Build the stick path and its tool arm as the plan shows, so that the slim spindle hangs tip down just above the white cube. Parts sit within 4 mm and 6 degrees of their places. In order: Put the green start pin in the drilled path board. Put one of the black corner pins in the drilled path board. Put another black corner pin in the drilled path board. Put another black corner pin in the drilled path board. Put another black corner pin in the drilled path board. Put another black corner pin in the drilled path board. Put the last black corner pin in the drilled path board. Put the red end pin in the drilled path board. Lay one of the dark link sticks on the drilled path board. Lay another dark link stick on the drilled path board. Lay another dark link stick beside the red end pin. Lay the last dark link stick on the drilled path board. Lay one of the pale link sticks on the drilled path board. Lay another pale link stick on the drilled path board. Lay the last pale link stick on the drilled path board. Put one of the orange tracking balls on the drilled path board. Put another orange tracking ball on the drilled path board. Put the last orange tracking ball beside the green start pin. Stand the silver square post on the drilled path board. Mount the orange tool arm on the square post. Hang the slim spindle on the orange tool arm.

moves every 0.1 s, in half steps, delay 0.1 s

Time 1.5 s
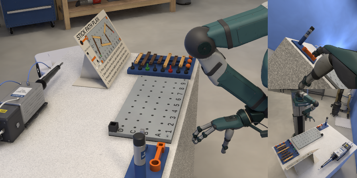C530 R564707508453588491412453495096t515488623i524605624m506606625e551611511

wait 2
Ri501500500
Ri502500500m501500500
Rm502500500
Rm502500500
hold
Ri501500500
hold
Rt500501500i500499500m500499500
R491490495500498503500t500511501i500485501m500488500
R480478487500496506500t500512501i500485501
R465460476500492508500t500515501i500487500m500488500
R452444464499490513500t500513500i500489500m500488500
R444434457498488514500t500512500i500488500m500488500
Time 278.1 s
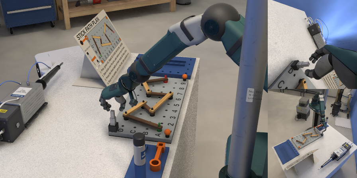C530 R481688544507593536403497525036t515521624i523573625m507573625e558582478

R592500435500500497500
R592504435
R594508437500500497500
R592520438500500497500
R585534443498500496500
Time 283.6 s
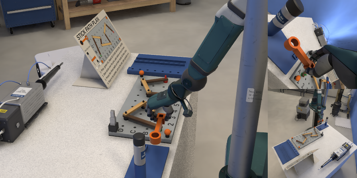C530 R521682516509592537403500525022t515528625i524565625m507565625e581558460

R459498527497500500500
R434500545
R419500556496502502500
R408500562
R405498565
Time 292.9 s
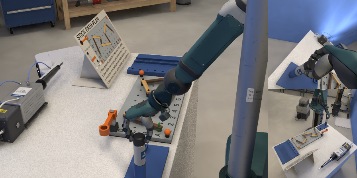C530 R502672475500600500408500538030t515522624i524568626m506568625e584554446

Rt502526492
Rt502526492i498486496m499487495
hold
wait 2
R500478500
R500452500
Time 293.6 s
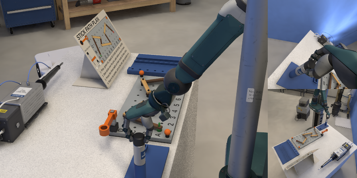C530 R502672475500600500408500538028t515524624i524568625m505568625e584554446

R500422500
R501400501
R499390504
R491392513500502500500
R471418541500506500500
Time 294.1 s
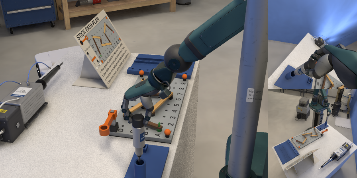C530 R502653476500600500408500538028t515524624i524568625m505568625e597550440

R451450571501508499500
R437478589503508500500
R435494595503508500500
R437498595503508500500
R439498596504508501500
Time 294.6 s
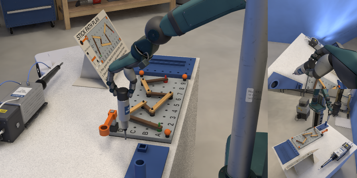C530 R491641490501600501410500543028t515524624i524568625m505568625e589552446

R439500596504506501500
R440502592504506501500
R448510580
R457520564504504501500
R475534542
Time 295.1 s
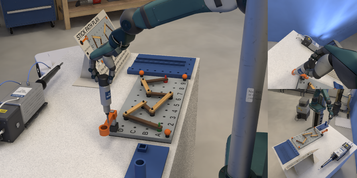C530 R473641516501600503413500549028t515524624i524568625m505568625e571562459

R488544522
R497550506
R500552500
R500546500
R500540500
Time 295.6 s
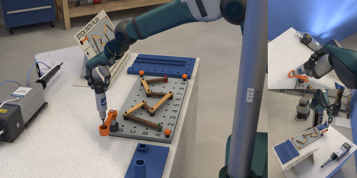C530 R469653522501600504413499550028t515524624i524568625m505568625e565568464

R501528499
R501516499
R501508499
R503504500
hold
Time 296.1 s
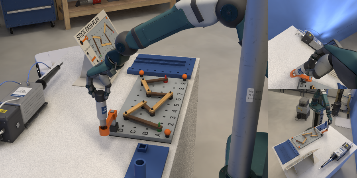C530 R469660522501600504413499550028t515524624i524568625m505568625e563570465

hold
hold
R501500501500502500500
R501502501497502500500
R501506501
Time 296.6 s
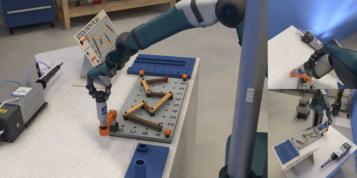C530 R469661522501600504413499550028t515524624i524568625m505568625e563570465

R503508500
R503510500500500500500
R501510501
R501510501
R501508501
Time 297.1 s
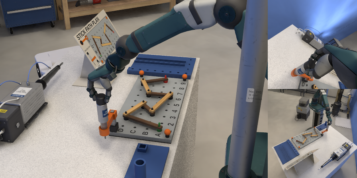C530 R470664522501600503414499551028t515524624i524568625m505568625e562571466

R501504499
hold
hold
hold
R501506501
R501516501
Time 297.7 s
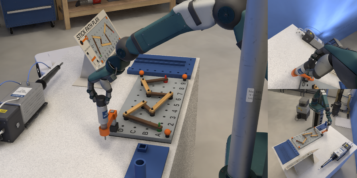C530 R470665522501600503414499551028t515524624i524568625m505568625e562572466

R501522501
R501520501
R501518501
R501518501
hold
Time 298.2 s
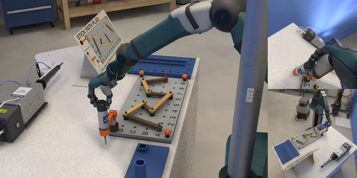C530 R470670523501600503414499551028t515524624i524568625m505568625e560574468

hold
R503500500
hold
Rt501520495i499489497m501491497
R500500500t500507499i499496499m500497499
Rt500499500i500501500m500501500
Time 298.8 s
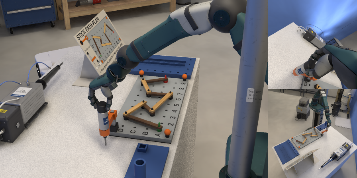C530 R470672523501600503414499551028t515524624i524568625m506568625e560574468

Rt500497500i500504500m499503500
Rt500496500i500505500m500505500
Rt500493500i500509500m500509500
Ri500507500m501507500
Rt500497500i500503500m501504500
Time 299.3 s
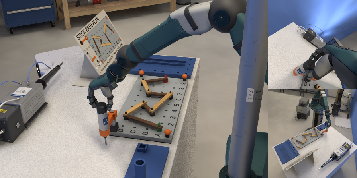C530 R470672523501600503414499551043t515518624i524576625m505576625e559574468

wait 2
R500496500
R500478500
R503456500
R511432494
R523418486
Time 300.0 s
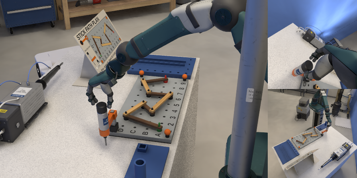C530 R470669523501600503414499551046t515516624i524577625m506578625e561573467

R550432470
R573456453
R583478448500502500500
R577494452
R562502462
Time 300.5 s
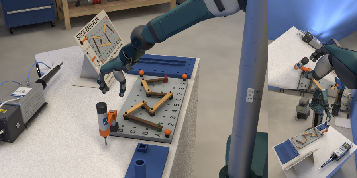C530 R484653514500600504414498551046t515516624i524577625m506578625e575560458

R543502474
R523500486
hold
hold
hold
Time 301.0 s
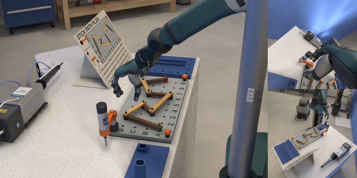C530 R493653508501600504414499551046t515516624i524577625m506578625e583555453

hold
hold
hold
hold
R500500500500500500500
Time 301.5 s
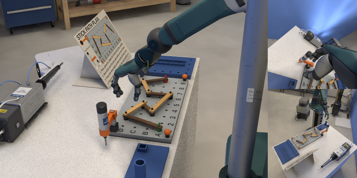C530 R493653508501600503414499551046t515516624i524577625m506578625e583555453

hold
hold
hold
hold
hold
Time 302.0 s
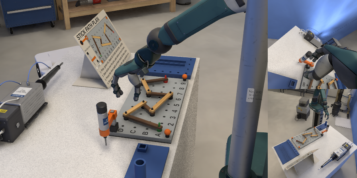C530 R493653508501600503414499551046t515516624i524577625m506578625e583555453

done
